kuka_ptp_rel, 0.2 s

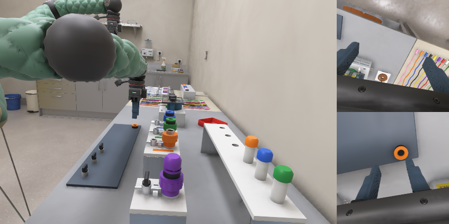R joints 95 20 -96 104 -87 84 -89, 691 103 78, 0 -1 -100, 14 99 -1, 43. L joints -8 119 27 121 -57 89 -140, 557 417 367, 0 0 -100, 0 100 0, 110. Torso joints 570. Base. Camera 701 -782 335, 15 95 -26, 99 -13 7

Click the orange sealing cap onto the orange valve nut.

R: PTP_REL {A1 -0.29, A2 -1.35, A3 -0.59, A4 -0.27, A5 -0.39, A6 -0.72, A7 1.09}
L: PTP_REL {A1 -0.03, A2 0.05, A3 0.03, A4 0.04, A5 0.01, A6 -0.04, A7 0.05}
